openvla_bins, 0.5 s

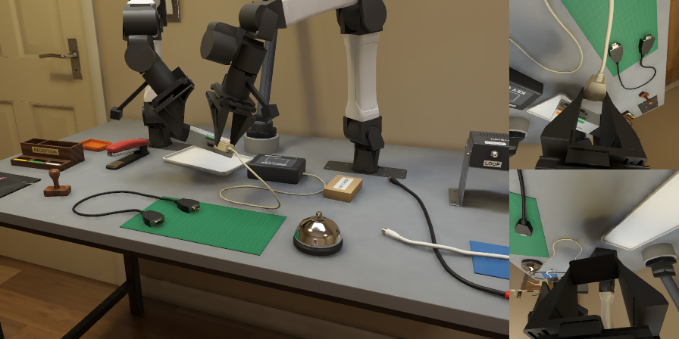R -176 -87 992, 59 76 28, -13 -25 96, 60. L -59 -55 880, -38 84 40, -86 -16 -48, 31. Camera 384, 0 -94 -35

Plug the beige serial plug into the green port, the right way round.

144 124 127 124 109 124 187 119 112 169 111 172 151 89
